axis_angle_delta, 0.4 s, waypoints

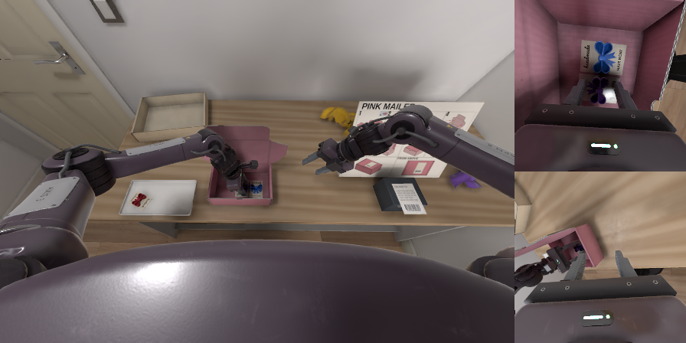R 447 -192 1022, 13 50 -86, -31 -80 -51, 55. L 442 56 870, -1 -26 -97, -100 1 1, 55. Base. Head 0 60. Camera 123 -1 1553, 50 0 -87, 0 -100 0

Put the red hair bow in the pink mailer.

right position: 0.0 0.1 0.0
left position: 0.0 0.5 6.7; rotation: 0.23 -0.93 0.28 0.1
base: -0.1 -0.1 0.0
